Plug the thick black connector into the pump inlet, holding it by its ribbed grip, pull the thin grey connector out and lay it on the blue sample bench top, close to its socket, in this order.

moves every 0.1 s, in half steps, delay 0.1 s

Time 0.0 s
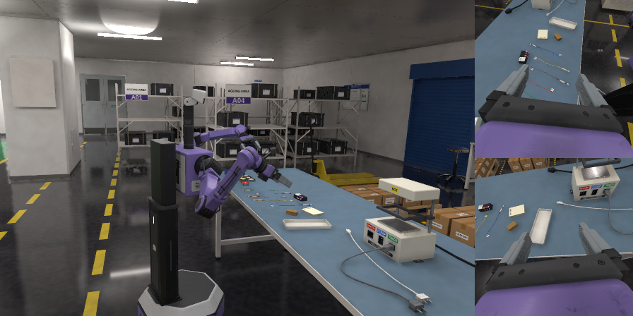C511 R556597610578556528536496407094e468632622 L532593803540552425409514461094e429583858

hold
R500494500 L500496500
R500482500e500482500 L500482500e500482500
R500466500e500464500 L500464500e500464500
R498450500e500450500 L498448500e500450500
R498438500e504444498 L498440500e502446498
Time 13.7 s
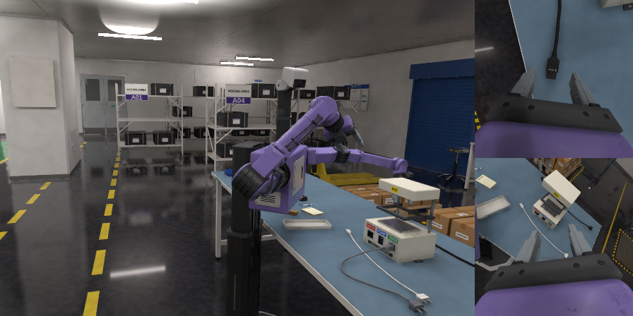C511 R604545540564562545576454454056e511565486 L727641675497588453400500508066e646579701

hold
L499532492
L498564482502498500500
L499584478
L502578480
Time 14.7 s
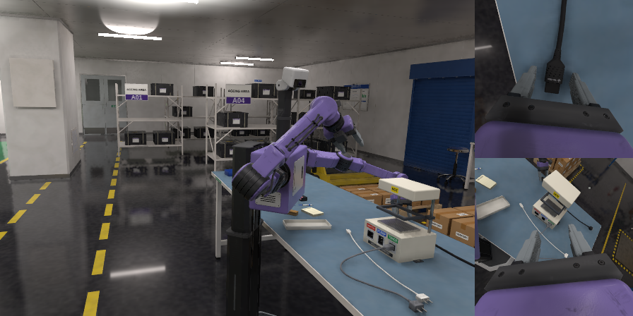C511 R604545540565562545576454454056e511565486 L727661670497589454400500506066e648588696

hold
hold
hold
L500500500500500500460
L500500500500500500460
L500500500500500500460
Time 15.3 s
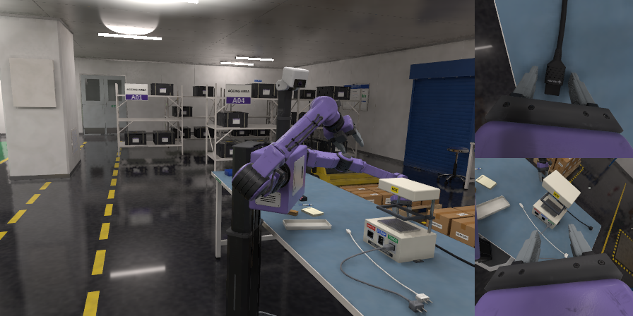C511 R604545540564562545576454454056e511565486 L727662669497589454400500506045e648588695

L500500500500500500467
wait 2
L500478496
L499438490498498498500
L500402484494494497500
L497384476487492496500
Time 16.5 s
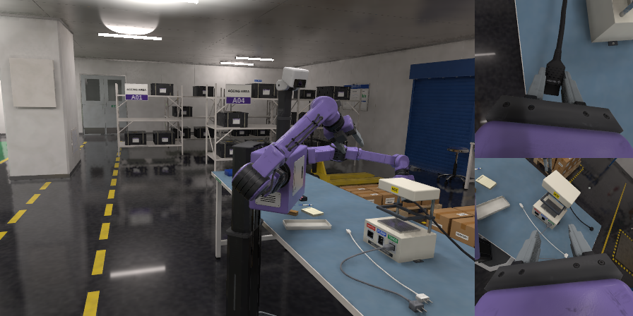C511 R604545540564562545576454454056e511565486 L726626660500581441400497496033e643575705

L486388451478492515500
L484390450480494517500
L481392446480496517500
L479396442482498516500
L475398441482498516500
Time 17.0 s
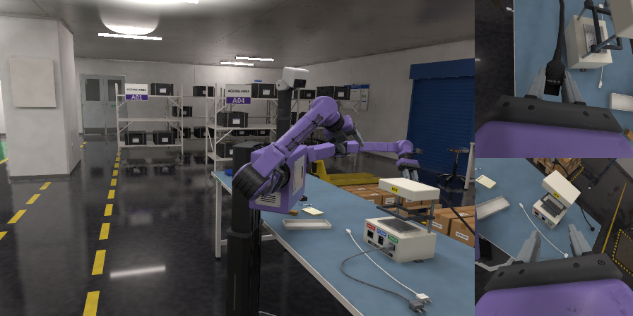C511 R604545540564562545576454454056e511565486 L722601648493571429402483493033e644568704

L468400437484500518500
L462402436484502520500
L458406435486504520500
L452412433487506522500
R507498507500498500500 L443418432489510524500
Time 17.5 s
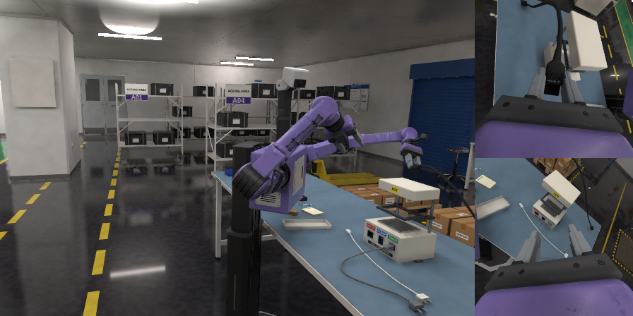C511 R604545540564562545576454454056e511565486 L714581635483562423405469496033e644564701

R519496524498494500500 L435424431489512526500
R536492544496488500500 L429430430491512527500
R552492562494484501500 L423440433493514529500
R563492573494482501500e567434508 L414450436495516529500
R566494579494480501500 L406460437497518529500
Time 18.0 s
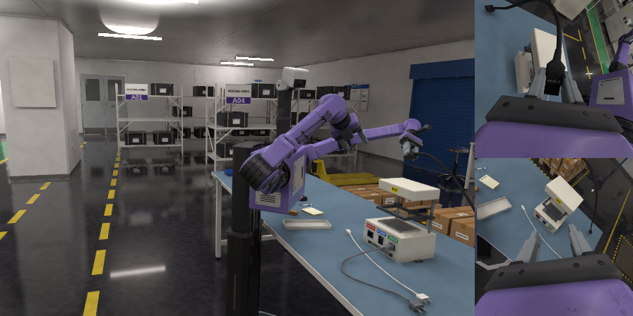C511 R613544550560564548580453463056e520554487 L696564618462551423415448507033e645559696

R566496579494476501500 L400470440498518531500
R564498579494474501500 L396480444500518530500
R562504579494474501500 L391492451500518530500
R560510581492472499500 L390502457501518528500
R559518584492470499500 L388508461501516528500
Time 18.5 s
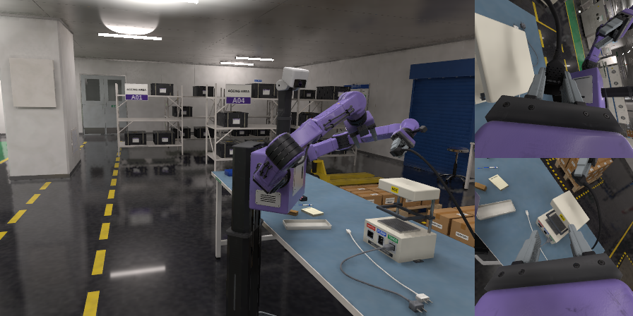C511 R627544566549568555586453480056e536543491 L674560606442542430430431516033e645559697

R556526582492468499500 L389514465503516526500
R550536579490466501500 L389522467503514526500
R543548573490462499500 L390528471503514524500
R531548559490466499500 L409526479502512520500
R517534536494478499500 L440518487501508512500
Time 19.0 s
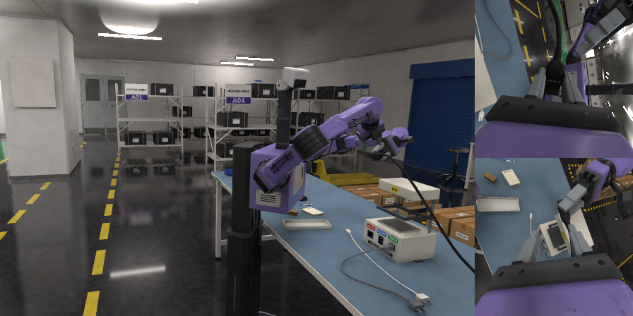C511 R639553586531573561588454511056e560537501 L647565598426530440449417521033e644564701

R506516515498490500500 L471508493501504506500
hold
hold
hold
hold
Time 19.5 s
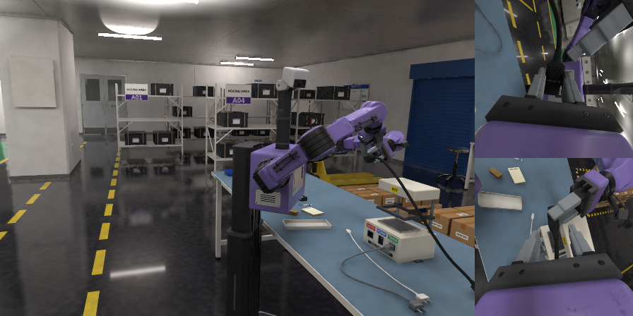C511 R640555587528574561587454515056e562537502 L643566597424529441451415521033e644564701

hold
L500500500498500500500
R500506504
R508524517
R516544532
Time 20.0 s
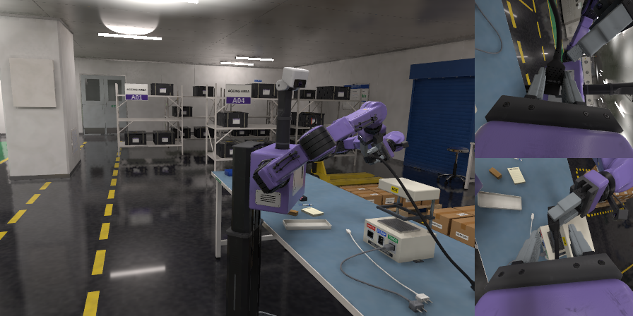C511 R641557588529574561587454515056e563538503 L643566597424529441451415521033e644564701

R521552542
R519548540
R512534529
R506520515 L498498500498500500500
R503508506
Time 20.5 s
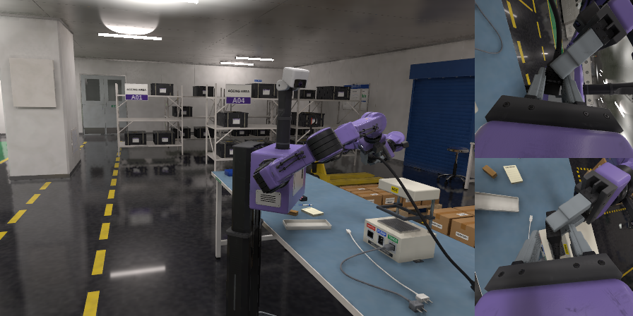C511 R645566596528574561588454515056e569539505 L643566597424529441452415521033e644564701

hold
hold
R500500500500500500460
R498500500500500500460
R498500500500500500460 L500500500498500500500
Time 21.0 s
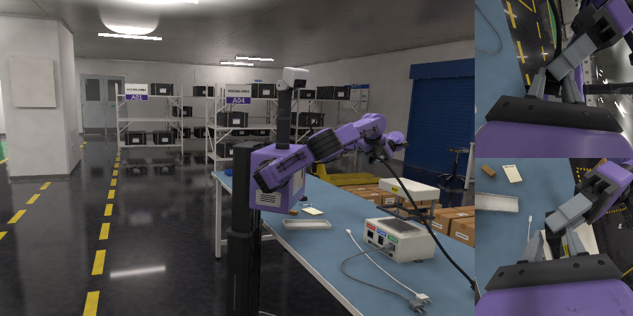C511 R645567596528574561587454515025e569539505 L643566597424528441452415521033e644564702

R498500500500500500490
R498500500500500500490
R500498500500500500490
hold
hold
R498500500
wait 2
L500498500
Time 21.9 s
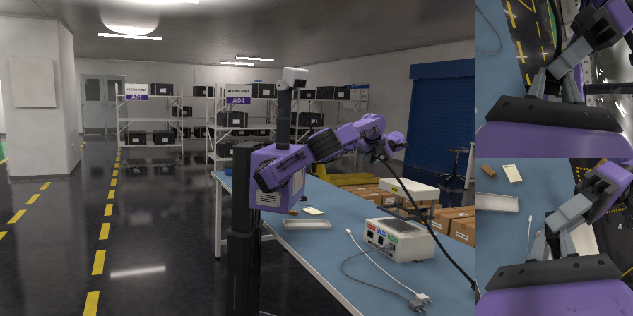C511 R645567596528574561587454515025e569539506 L643566597424528441452415522033e644564702

hold
hold
L500498500500500500525
hold
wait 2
L509496507
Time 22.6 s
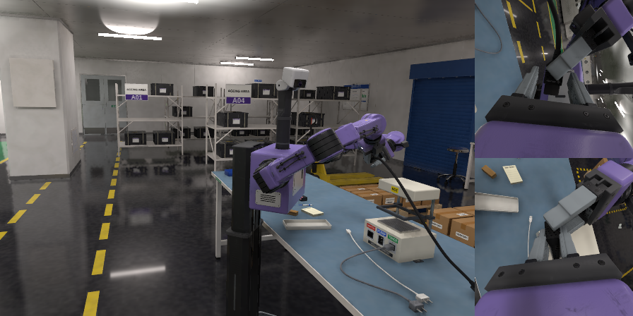C511 R645567596528574562588454515025e569539505 L643566597424529441452415521058e644564701

L538478530
R497502492500502498500 L567462552
R490510469500508498500 L585450566
R483522442500516496500e447506462 L587448570
R476536418500522496500 L585448568500500500500
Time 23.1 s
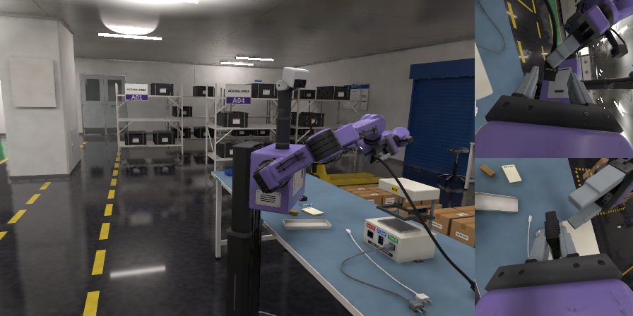C511 R644568593531573561587453512025e565540501 L656559607424528441452415522058e644562701

R473548409500526496500 L574454558
R475564410502530498500 L547468537
R480576420502534500500
R485586429502538502500
R490590439504540503500
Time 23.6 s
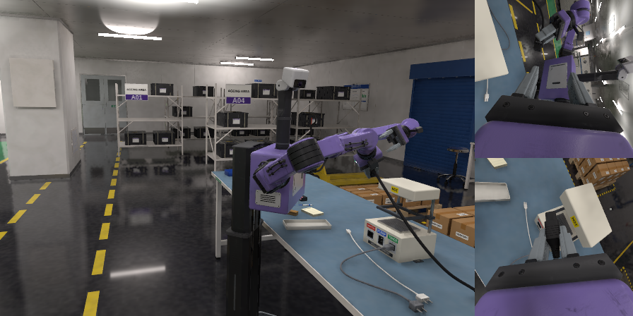C511 R639582574546571553587451490025e547548490 L668552616424528441452415521058e645560697

R494590452507540507500
R496588464509540509500
R499586474511540509500
R500582482513540508500
R501578488515540510500
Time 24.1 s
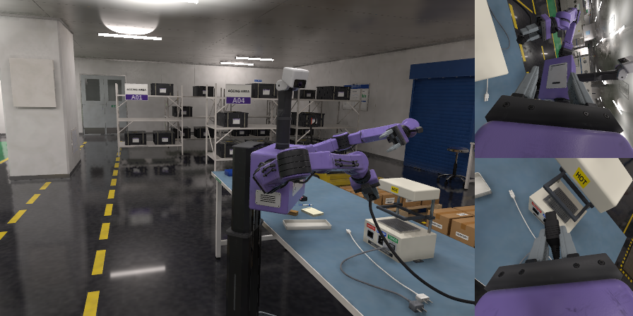C511 R638603564558570542581457460025e543552487 L668552616424528441452415521058e645560697

R501574494517538510500
R504572498517538510500
R504570501519538510500
R505566505519538508500
R505564509521538507500
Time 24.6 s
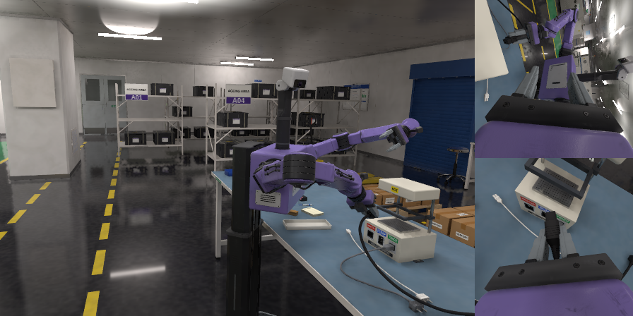C511 R638620563564569534567471432025e549557487 L668552616424528441452415521058e645560697

R503562512523538505500
R504562516523538505500
R506560517525536503500
R507558521525536503500
R507556523524536501500
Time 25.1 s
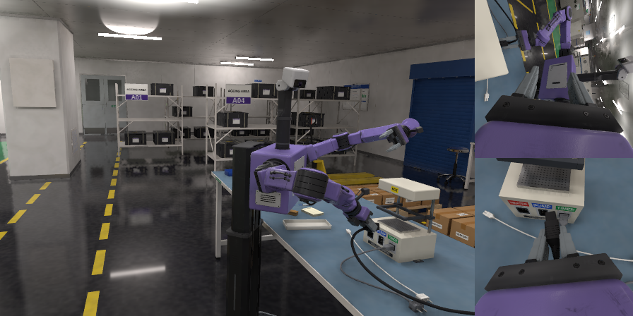C511 R639633566569567528548486414025e556568487 L668552616424528441452415521058e645560697

R506558530522532499500
R507570541516522500500
R508574549508512499500
R507556541
R503530524
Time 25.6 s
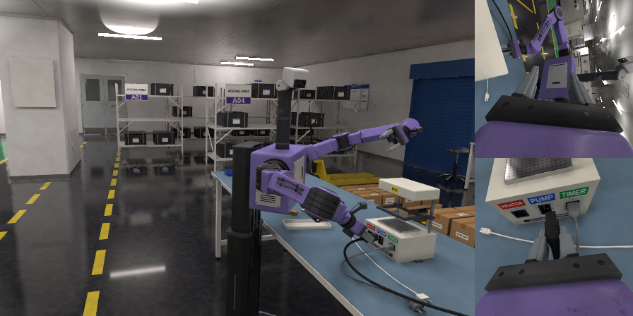C511 R641650576574563523530500405025e570585492 L668552616424528441452415521058e645560697

R501510508
hold
hold
hold
hold
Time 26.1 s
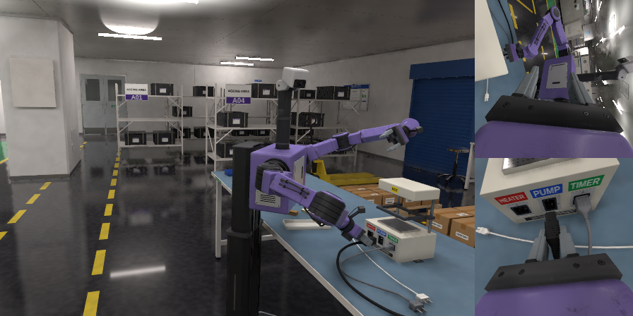C511 R642652578575563523529499404025e571586493 L668552616424528441452415521058e645560697

hold
hold
hold
hold
R513502504502502502500
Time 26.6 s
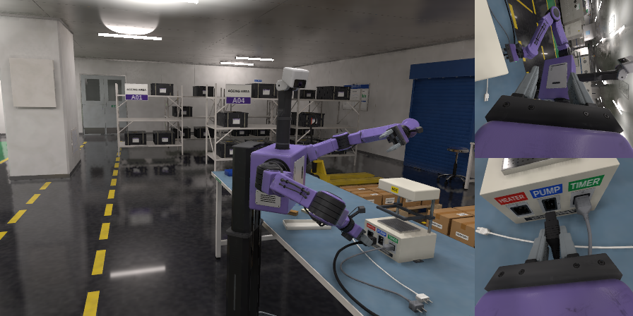C511 R642652578575563522529499404025e571586493 L668552616424528441452415521058e645560697

R525504509
R531504510502502502500
R529502509
R521500506
R515500504
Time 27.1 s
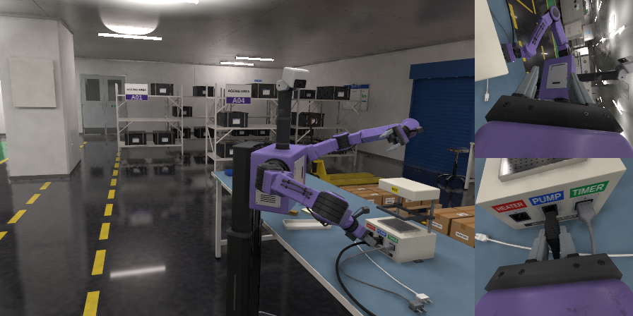C511 R648653579574563523529501404025e575587496 L668552616424528441452415521058e645560697

R510500503
R513500504
R515500506
R519500506
R523502507
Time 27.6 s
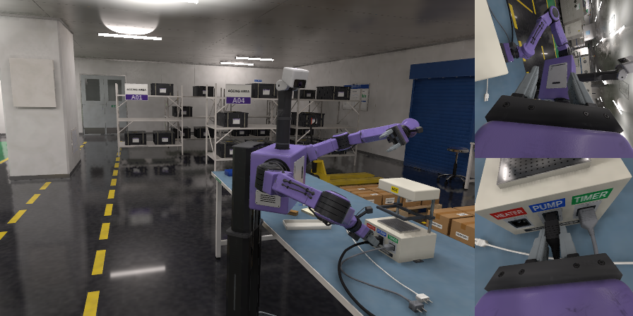C511 R650653580574563523529501404025e576587497 L668552616424528441452415521058e645560697

R527502509
R531504510
R531504510500502500500
R538504512
R542506511
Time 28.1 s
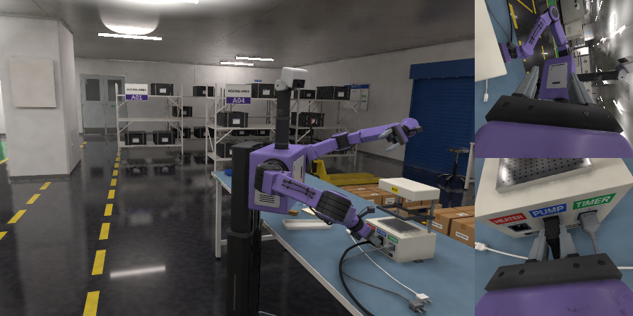C511 R652653581574563522528501404025e578587499 L666551616424529441451415521058e645560697

R542504513 L513506506
hold
hold
hold
hold
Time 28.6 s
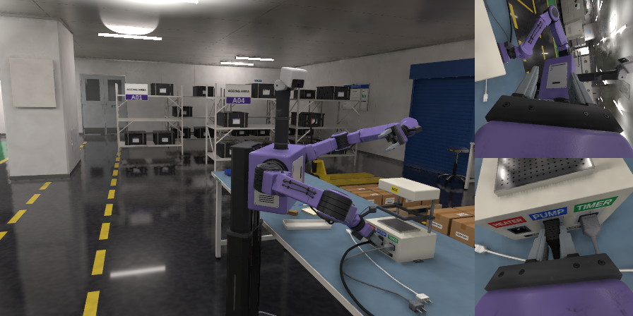C511 R654653581573564522528501404025e580586500 L666551615424529441451415521058e645560697

R517500506
R502498500
R496496499
R494496499
R494496499 L496498497
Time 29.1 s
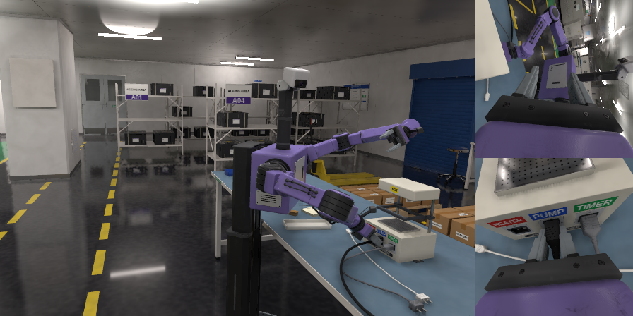C511 R654653581573564522528501404025e579586499 L668552617424528441452415521058e645560698

R494496497
hold
hold
hold
R494496497502502498525
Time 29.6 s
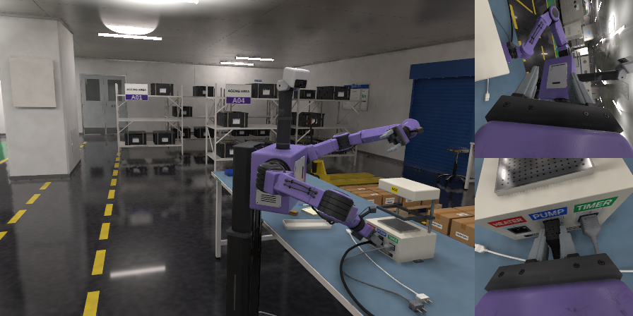C511 R654653581574564522528501404025e579587499 L668552616424528441452415522058e645560697

hold
hold
R498498500 L498498500
R498496502 L500500502
R487472496500498500500
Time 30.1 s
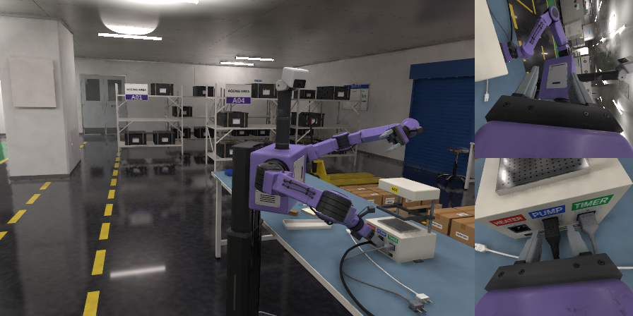C511 R653653581575563522527501404050e578587499 L667552616424528441452415522058e645560697

R474444483
R470426467
R475426457
R493442444
R512466436
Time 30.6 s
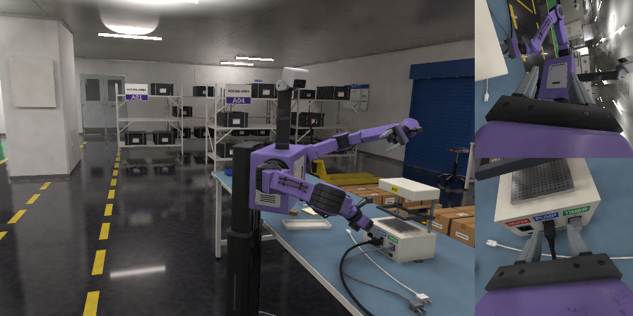C511 R648638573574563523528501404050e568577491 L667552616424528441452415522058e645560697

R531506442500498498500
R543538456
R546564480
R544566497
R531554506
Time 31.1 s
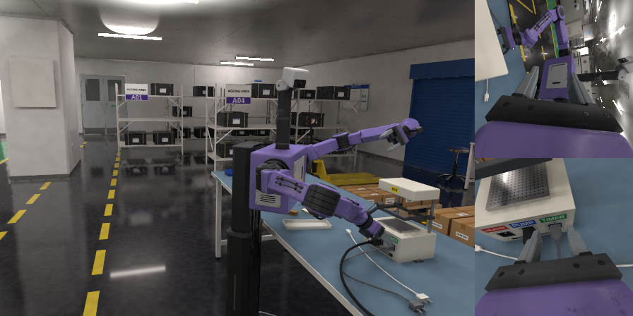C511 R655645565575562523529501404050e566579490 L667552616424528441452415521058e645560697

R519534506
R508514503
hold
hold
hold
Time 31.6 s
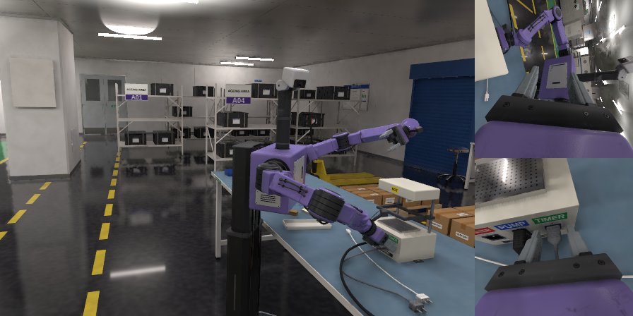C511 R659651566575562523529501404050e570584492 L668552616424528441452415521058e645560697

R500500500500500500460
R500500500500500500460
R500500500500500500464
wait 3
R498500500
R492500497
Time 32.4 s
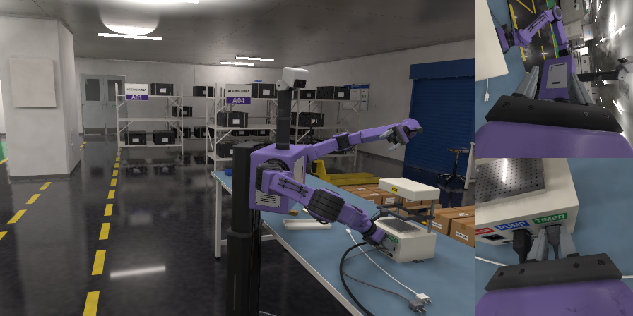C511 R659651566575562523529501404026e570584492 L668552616424528441452415521058e645560697

R483500496
R475498493
R467498490
R460498489
R458498487
